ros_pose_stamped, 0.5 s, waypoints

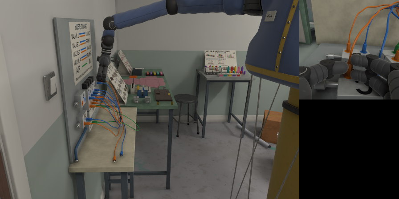R 827 -710 242, 19 0 -98, 19 98 3, 3, tips 0 -13 159, 15 11 161, -15 13 162. Base. Camera 870 772 606, -22 -92 -32, -97 23 1
pose: {position: {x: 0.8270, y: -0.7100, z: 0.2421}, orientation: {x: 0.095, y: 0.991, z: 0.008, w: 0.093}}
gripper: {position: 0.0029}
thumb: {thumb_x: 0.0000, thumb_y: -0.0130, thumb_z: 0.1595}
index: {index_x: 0.0152, index_y: 0.0113, index_z: 0.1606}
middle: {middle_x: -0.0152, middle_y: 0.0135, middle_z: 0.1618}
base: {forward: 0.0000, left: 0.0000, turn_left: 0.000}

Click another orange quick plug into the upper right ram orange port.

pose: {position: {x: 0.8260, y: -0.7093, z: 0.2432}, orientation: {x: 0.095, y: 0.991, z: 0.008, w: 0.092}}
gripper: {position: 0.0000}
thumb: {thumb_x: 0.0000, thumb_y: -0.0091, thumb_z: 0.1550}
index: {index_x: 0.0152, index_y: 0.0087, index_z: 0.1570}
middle: {middle_x: -0.0152, middle_y: 0.0084, middle_z: 0.1574}
base: {forward: -0.0001, left: 0.0000, turn_left: 0.000}
